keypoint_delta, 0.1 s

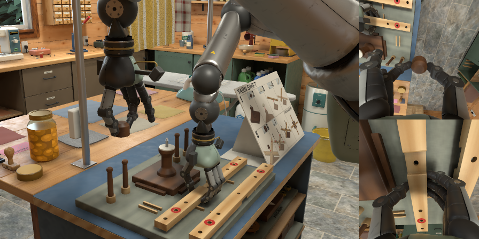R 65 497 897, -1 100 1, 83 1 -55, 33, tips 0 -28 145, 23 23 147, 0 23 147, -23 23 147. L -117 250 732, 0 100 1, -48 1 -88, 27, tips 0 24 145, 23 -79 145, 0 -21 146, -23 -79 145. Base. Camera 548, 0 31 95, 100 -2 0

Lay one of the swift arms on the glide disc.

R500500500513500492485499510t500525491i500488496m500490496r500489496 L500500500507500513493500488t500485494i500500500m500523491r500500500 B500500500
